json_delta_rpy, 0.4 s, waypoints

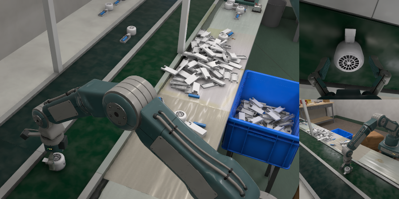R 637 -143 27, 1 -1 -100, 27 -96 1, 70. Base. Camera 102 444 868, 28 -74 -61, -93 -38 4

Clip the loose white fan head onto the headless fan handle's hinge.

{"arm": {"position": {"x": 0.1, "y": -0.2, "z": 0.5}, "rotation": {"roll": 0.0, "pitch": 0.0, "yaw": 0.1}, "grip": 0.44}, "base": {"forward": 0.0, "left": 0.1, "turn_left": 0.0}}
